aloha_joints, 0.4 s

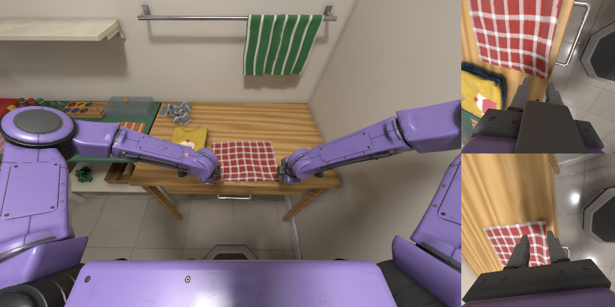R joints 133 29 16 127 -105 -34 16, 447 -223 879, 32 0 -95, -95 0 -32, 37. L joints 106 28 52 118 -94 -67 26, 447 84 878, 31 -1 -95, -95 0 -31, 36. Torso joints 786. Base. Head 0 54. Camera 122 0 1492, 58 0 -81, 0 -100 0
[1.852, 0.493, 0.913, 2.065, -1.644, -1.175, 0.452, 0.39, 2.322, 0.499, 0.283, 2.210, -1.837, -0.586, 0.278, 0.39, 0.786, 0.000, 0.000, 0.000, 0.001, 0.951]

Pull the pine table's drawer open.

[1.882, 0.506, 0.923, 2.072, -1.580, -1.184, 0.415, 0.39, 2.376, 0.472, 0.263, 2.214, -1.718, -0.551, 0.172, 0.39, 0.786, 0.000, 0.000, 0.000, 0.003, 0.950]
